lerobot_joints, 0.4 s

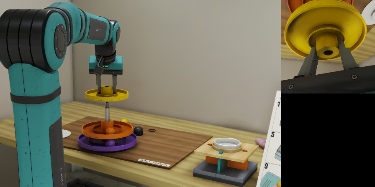R joints -42 -11 108 7 57 -14, 476 407 211, 26 37 -89, -81 59 1, 40. Camera -343 -861 507, 59 78 -21, 80 -61 1
{"j1.pos": -42.3, "j2.pos": -11.1, "j3.pos": 108.0, "j4.pos": 6.5, "j5.pos": 56.7, "j6.pos": -13.8, "grip.pos": 37}

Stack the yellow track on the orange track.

{"j1.pos": -42.0, "j2.pos": -11.8, "j3.pos": 108.7, "j4.pos": 6.6, "j5.pos": 56.8, "j6.pos": -14.1, "grip.pos": 33}
